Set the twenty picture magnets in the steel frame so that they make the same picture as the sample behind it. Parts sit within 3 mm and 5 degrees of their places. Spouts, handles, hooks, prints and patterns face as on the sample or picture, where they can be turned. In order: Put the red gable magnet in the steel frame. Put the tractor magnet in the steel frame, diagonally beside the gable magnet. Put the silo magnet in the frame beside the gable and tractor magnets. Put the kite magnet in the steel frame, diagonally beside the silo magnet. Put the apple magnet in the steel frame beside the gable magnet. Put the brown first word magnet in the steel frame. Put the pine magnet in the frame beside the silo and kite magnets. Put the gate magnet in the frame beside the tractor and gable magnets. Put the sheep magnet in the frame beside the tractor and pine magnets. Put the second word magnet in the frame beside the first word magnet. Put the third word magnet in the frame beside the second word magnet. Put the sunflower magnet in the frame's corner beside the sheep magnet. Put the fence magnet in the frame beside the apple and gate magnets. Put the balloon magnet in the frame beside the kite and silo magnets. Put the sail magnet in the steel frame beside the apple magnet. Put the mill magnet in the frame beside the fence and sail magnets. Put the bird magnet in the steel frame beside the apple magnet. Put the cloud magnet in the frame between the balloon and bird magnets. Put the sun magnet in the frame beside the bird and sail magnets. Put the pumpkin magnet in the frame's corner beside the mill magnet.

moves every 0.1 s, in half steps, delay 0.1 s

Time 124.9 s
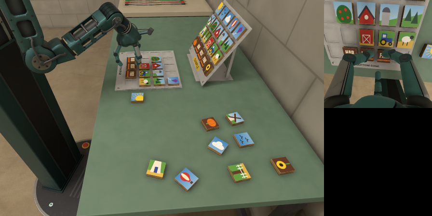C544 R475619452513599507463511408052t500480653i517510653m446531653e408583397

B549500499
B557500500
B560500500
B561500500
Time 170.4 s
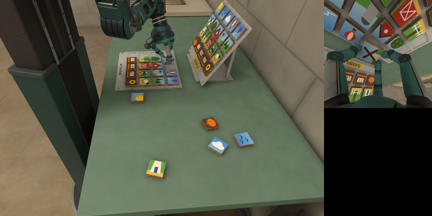C544 R507619469513596527459481589042t500448654i515509652m484509652e472558407

R463508562474414498500
R463510562477414501500
R464516559482416502500
R465520557484422503500
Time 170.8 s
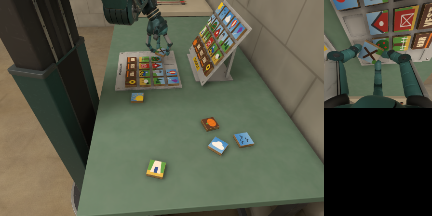C544 R498621483502599510412497547042t500448654i515509652m484509652e471554421

R471524547487434504500
R477524534489450504500
R486520521490472503500
R493514511492488502500
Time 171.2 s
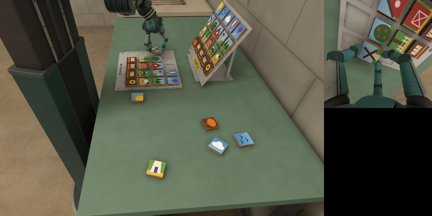C544 R492626493497600498400497498042t500448654i515509652m484509652e470549431

hold
R500502500501498502500
hold
hold
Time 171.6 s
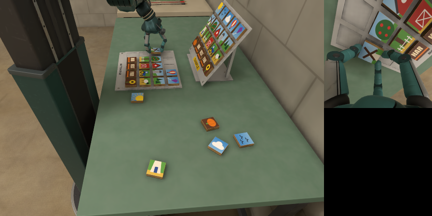C544 R491628494496600494400495492042t500448654i515509652m484509652e470546435

R502506499502502499500
R502514499502504499500
R501514502
R501508502
